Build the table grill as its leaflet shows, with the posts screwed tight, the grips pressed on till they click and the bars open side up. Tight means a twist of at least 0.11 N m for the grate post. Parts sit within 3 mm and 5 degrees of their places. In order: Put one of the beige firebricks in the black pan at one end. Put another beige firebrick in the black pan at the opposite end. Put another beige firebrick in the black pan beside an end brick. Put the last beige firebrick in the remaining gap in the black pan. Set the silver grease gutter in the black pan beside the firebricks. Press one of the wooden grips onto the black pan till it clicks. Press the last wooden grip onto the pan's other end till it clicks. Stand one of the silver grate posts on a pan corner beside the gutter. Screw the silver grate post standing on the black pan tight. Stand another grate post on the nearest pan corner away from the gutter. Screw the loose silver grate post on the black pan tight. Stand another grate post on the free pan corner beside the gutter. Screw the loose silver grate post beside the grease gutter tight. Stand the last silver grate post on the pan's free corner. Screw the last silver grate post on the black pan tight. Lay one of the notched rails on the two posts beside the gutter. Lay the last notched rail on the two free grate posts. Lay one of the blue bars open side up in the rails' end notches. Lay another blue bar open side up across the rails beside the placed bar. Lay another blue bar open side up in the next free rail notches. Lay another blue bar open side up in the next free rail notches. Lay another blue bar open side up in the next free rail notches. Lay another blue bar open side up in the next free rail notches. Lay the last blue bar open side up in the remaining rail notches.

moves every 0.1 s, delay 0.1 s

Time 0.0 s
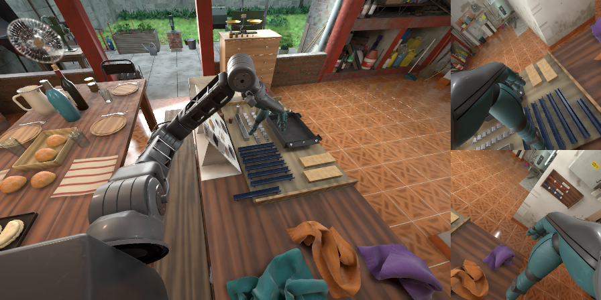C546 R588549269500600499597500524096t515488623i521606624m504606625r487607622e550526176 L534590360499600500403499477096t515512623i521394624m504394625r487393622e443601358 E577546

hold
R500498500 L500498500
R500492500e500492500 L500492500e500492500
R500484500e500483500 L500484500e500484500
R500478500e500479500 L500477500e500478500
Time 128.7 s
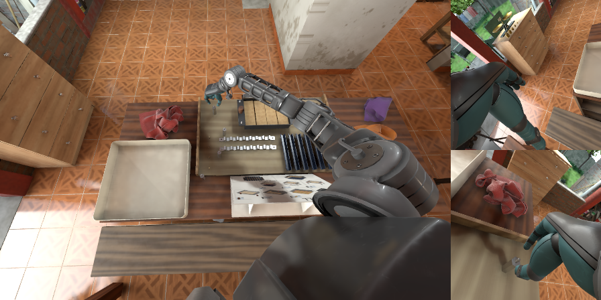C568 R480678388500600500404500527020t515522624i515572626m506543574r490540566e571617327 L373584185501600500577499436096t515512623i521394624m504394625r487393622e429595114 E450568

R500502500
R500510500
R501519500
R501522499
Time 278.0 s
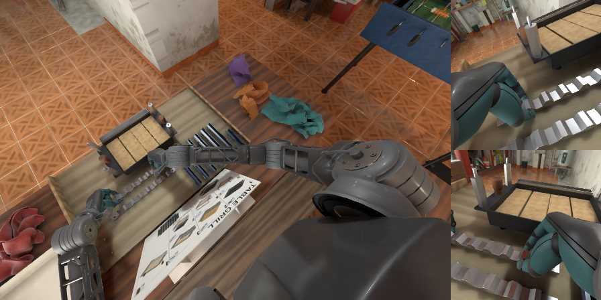C568 R421671296464587466431500573005t515532624i516561625m507544566r490541557e546637302 L389672266519597518569500427005t516467624i515439625m507456566r490459558e432629156 E450568

R499475501t503529487m500501498r500501499 L498475501t503470487i506529486m500499498r500499499
R499468501i505472487r500501499 L498468501t503469486i506530485m500499498
R499465502e494493510 L499464501r500499499
R498464505499500500500e493491511 L499462504t503470487r500499499
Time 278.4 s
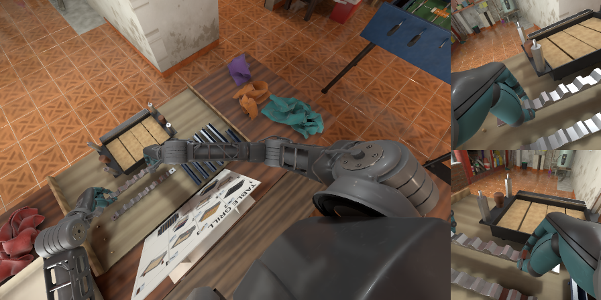C568 R421659296464587466431500573005t515533624i516561625m507545563r490543556e545636303 L389661266518597518569500427005t516467624i516439625m507455563r490458556e430627156 E450568

R497464507e491491510 L498463508
R497465511e490490511 L496465512
R496466515 L496467516
R494470521 L495470521i506529486
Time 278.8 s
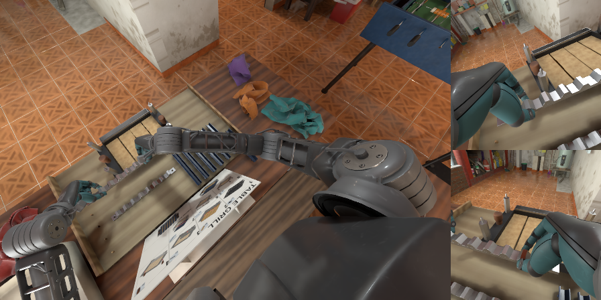C568 R419645300464587466432500573005t515533624i517561625m507545563r490543556e541632308 L388646270518597518569500428005t516467624i516439625m507455563r490457555e426624160 E450568

R493475526 L493474526
R492480529 L492480530
R491484532 L491484532
R491489534 L491489533
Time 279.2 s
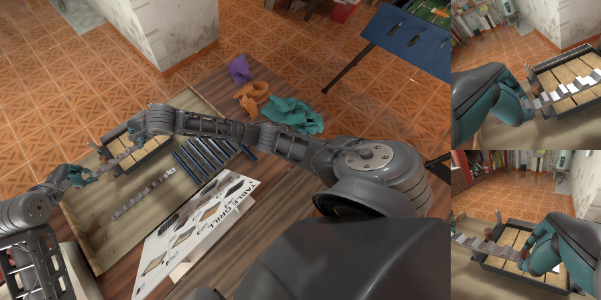C568 R416635311464587466432500573005t515533624i517561625m507545563r490543556e537627313 L385636281519597517569500427005t516467624i515439625m507455563r490457555e421620172 E450568

R491492535 L491492535
R491496535 L491496535
R491498535 L491498535
R490499535 L490500535
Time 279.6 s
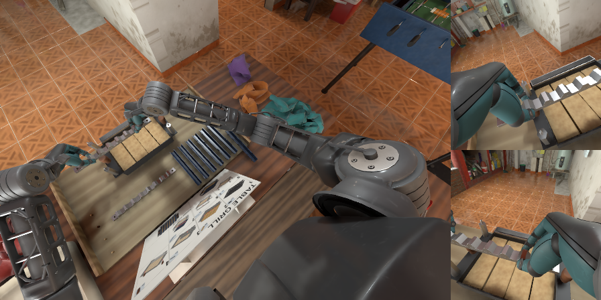C568 R412632326464587465431501573005t515533624i517561625m507545563r490543556e533621317 L380633296519597517569500427005t516467624i515439625m507455563r490457555e420615188 E450568

R490500535 L490500536t503471488
R491501535 L490501535
R492502534t504528488 L491502534
R492504531500500501500 L492504532500500500500
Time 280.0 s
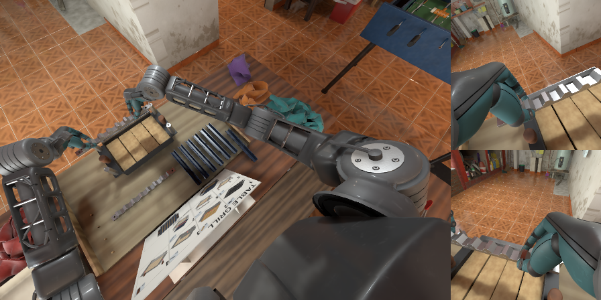C568 R407633343464587465431501573005t516533624i517561625m507545563r490543556e527615320 L375634314519597517569500427005t516468624i516439625m507455563r490457555e422604207 E450568

R492505527 L493505528
R494507520 L495506520
R496508512 L497508513
R498506505 L498506506
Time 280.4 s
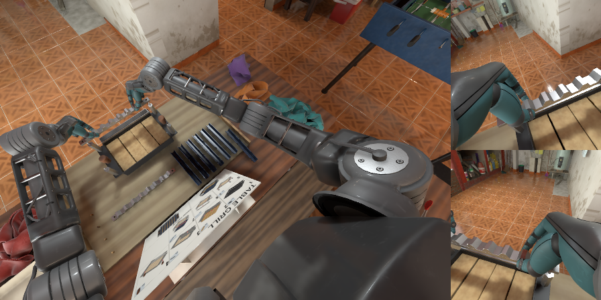C568 R405636352464586465431500573005t516533624i517561625m507545563r490543556e524612321 L373637322519597517569499427005t516468624i515439625m507455563r490457555e424597217 E450568

R499501502
L500499501
hold
hold
